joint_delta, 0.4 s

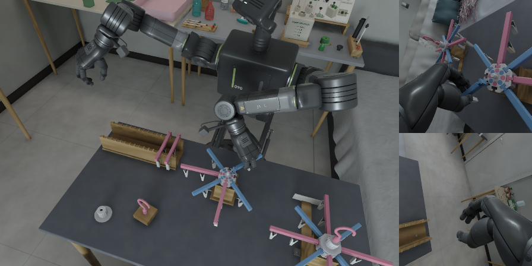R joints 157 63 -120 98 78 -105 55, 466 -458 341, -17 -16 -97, 77 -63 -4, 23, tips 15 28 125, 24 66 126, 6 66 125, -10 40 66, -22 39 60. L joints 132 10 -116 105 101 -102 129, 436 92 152, -23 17 -96, -63 -78 1, 7, tips 15 -36 124, 23 -58 125, 6 -58 125, -10 -43 56, -22 -42 51. Torso joints 170. Base. Camera 1001 114 861, -64 -23 -73, -39 92 6

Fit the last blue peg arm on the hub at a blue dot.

R500500500500500500500501t500500500i500500500m500500500r500501499l500500500 L501488493511483501524493t502480493i498511496m500509496r500500500l501501500 B500500500
